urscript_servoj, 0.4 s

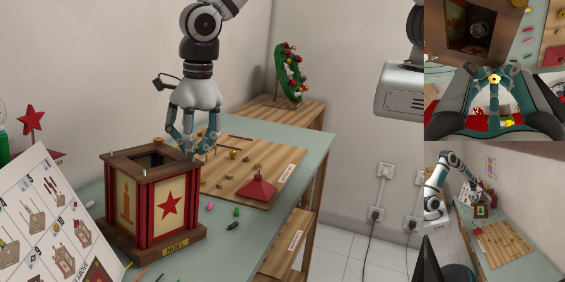R joints -40 40 97 0 43 -169, 494 363 222, 0 0 -100, -88 -47 0, 19, tips 0 -18 145, 16 -6 145, 10 14 145, -10 14 145, -16 -6 145. Torso joints 830. Base. Camera 155 1086 526, 36 -87 -34, -91 -40 6
servoj([-0.6922, 0.6990, 1.6843, 0.0079, 0.7570, -2.9461])
rq_move(225)
set_thumb([0.000, -0.018, 0.145])
set_index([0.016, -0.006, 0.145])
set_middle([0.010, 0.014, 0.145])
set_ring([-0.010, 0.014, 0.145])
set_little([-0.016, -0.006, 0.145])
set_torso([0.830])
set_base([0.000, 0.000, 0.0000])

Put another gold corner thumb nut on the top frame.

servoj([-0.6927, 0.7151, 1.6848, 0.0082, 0.7391, -2.9459])
rq_move(249)
set_thumb([0.000, -0.005, 0.138])
set_index([-0.003, 0.002, 0.133])
set_middle([-0.002, -0.003, 0.132])
set_ring([0.001, 0.000, 0.135])
set_little([0.004, -0.001, 0.133])
set_base([0.000, 0.000, 0.0002])
